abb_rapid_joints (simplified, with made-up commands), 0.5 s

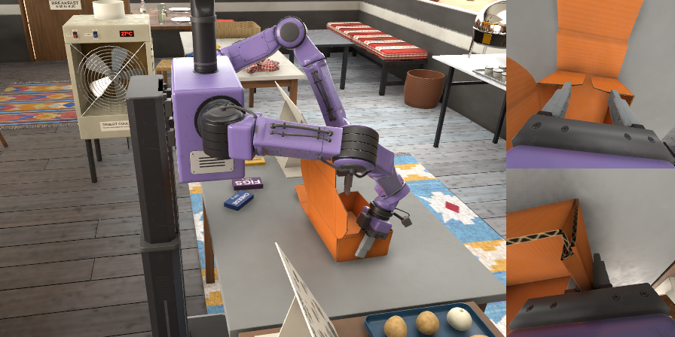R joints 91 24 47 78 -39 -80 -122, 443 -180 29, -36 -5 -93, 9 -100 2, 14. L joints 123 -9 24 98 -22 -35 -30, 443 56 95, 1 0 -100, 100 5 1, 69. Torso joints 805. Base. Camera -44 -1211 842, 15 88 -45, 99 -16 1
T_ROB_R: MoveAbsJ [91.1,23.9,47.3,77.7,-39.5,-79.5,-121.7], v10, fine, tool0;
T_ROB_R: g_MoveTo 13.6;
T_ROB_L: MoveAbsJ [122.7,-9.4,23.8,97.5,-22.2,-34.8,-29.8], v10, fine, tool0;
T_ROB_L: g_MoveTo 68.7;
Set_torso [805.3];
Set_base [0.0,0.0,0.0];

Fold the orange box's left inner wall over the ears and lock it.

T_ROB_R: MoveAbsJ [89.0,21.8,46.6,74.3,-39.4,-80.3,-122.5], v30, fine, tool0;
T_ROB_R: g_MoveTo 12.7;
T_ROB_L: MoveAbsJ [120.2,-9.0,23.5,95.3,-22.1,-35.6,-30.7], v20, fine, tool0;
T_ROB_L: g_MoveTo 69.7;
Set_torso [804.0];
